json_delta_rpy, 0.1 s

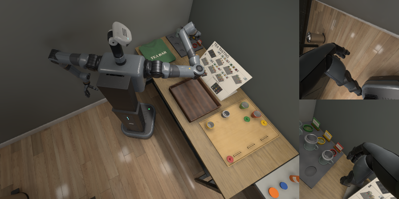R 557 -494 1057, -1 -3 -100, 72 -69 1, 57, tips 17 10 124, 27 83 125, 6 84 124, -13 40 66. L 97 473 683, -15 -50 -85, 44 -80 40, 96, tips 17 13 122, 29 -106 123, 6 -107 125, -18 -107 121. Base. Camera -492 -292 2000, 40 10 -91, 15 -99 -4

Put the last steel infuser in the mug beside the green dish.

{"right": {"position": {"x": -22.3, "y": -8.3, "z": -2.6}, "rotation": {"roll": 0.2, "pitch": -0.2, "yaw": -2.3}}}
